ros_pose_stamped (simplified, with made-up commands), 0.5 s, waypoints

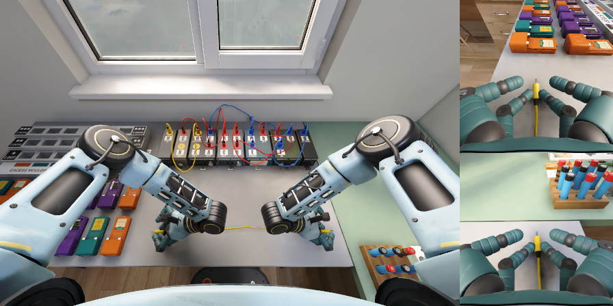R 275 -315 28, -1 -87 -50, -100 1 0, 33, tips 19 -24 109, 19 25 109, -19 14 132, -19 -9 131. L 271 234 28, -3 87 -50, 100 4 0, 32, tips 19 24 109, 19 -24 109, -19 -12 131, -19 11 130. Base. Head 0 53. Camera 126 0 636, 60 0 -80, 0 -100 0
right_pose: {position: {x: 0.2749, y: -0.3155, z: 0.0280}, orientation: {x: 0.611, y: -0.614, z: 0.350, w: 0.356}}
right_gripper: {position: 0.0325}
right_thumb: {thumb_x: 0.0186, thumb_y: -0.0242, thumb_z: 0.1091}
right_index: {index_x: 0.0186, index_y: 0.0246, index_z: 0.1093}
right_middle: {middle_x: -0.0186, middle_y: 0.0139, middle_z: 0.1322}
right_ring: {ring_x: -0.0186, ring_y: -0.0090, ring_z: 0.1310}
left_pose: {position: {x: 0.2709, y: 0.2335, z: 0.0277}, orientation: {x: -0.602, y: -0.623, z: -0.347, w: 0.360}}
left_gripper: {position: 0.0319}
left_thumb: {thumb_x: 0.0186, thumb_y: 0.0240, thumb_z: 0.1092}
left_index: {index_x: 0.0186, index_y: -0.0241, index_z: 0.1090}
left_middle: {middle_x: -0.0186, middle_y: -0.0119, middle_z: 0.1313}
left_ring: {ring_x: -0.0186, ring_y: 0.0110, ring_z: 0.1303}
base: {forward: 0.0000, left: 0.0000, turn_left: 0.000}
head: {pan: 0.001, tilt: 0.925}

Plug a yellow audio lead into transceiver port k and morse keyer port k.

right_pose: {position: {x: 0.2764, y: -0.3108, z: 0.0489}, orientation: {x: 0.613, y: -0.612, z: 0.353, w: 0.353}}
right_gripper: {position: 0.0310}
right_thumb: {thumb_x: 0.0186, thumb_y: -0.0246, thumb_z: 0.1089}
right_index: {index_x: 0.0186, index_y: 0.0238, index_z: 0.1093}
right_middle: {middle_x: -0.0196, middle_y: 0.0009, middle_z: 0.1272}
right_ring: {ring_x: -0.0186, ring_y: 0.0037, ring_z: 0.1255}
left_pose: {position: {x: 0.2714, y: 0.2290, z: 0.0478}, orientation: {x: -0.601, y: -0.623, z: -0.347, w: 0.360}}
left_gripper: {position: 0.0320}
left_index: {index_x: 0.0186, index_y: -0.0243, index_z: 0.1091}
left_middle: {middle_x: -0.0196, middle_y: 0.0001, middle_z: 0.1264}
left_ring: {ring_x: -0.0186, ring_y: -0.0002, ring_z: 0.1257}
base: {forward: -0.0007, left: 0.0003, turn_left: 0.000}
